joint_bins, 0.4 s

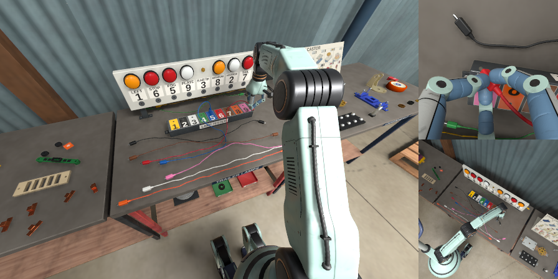R joints 20 38 55 2 76 -90, 579 -221 96, 1 -4 -100, 34 94 -4, 4, tips 0 -6 142, 11 3 144, -12 3 144. Torso joints 160. Base. Head -18 50. Camera 54 186 567, 61 -20 -76, -31 -95 0

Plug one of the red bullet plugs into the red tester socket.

136 155 88 211 159 100 23 128 127 128 128 128 128 129 128 128 128 128 128 128 128 128
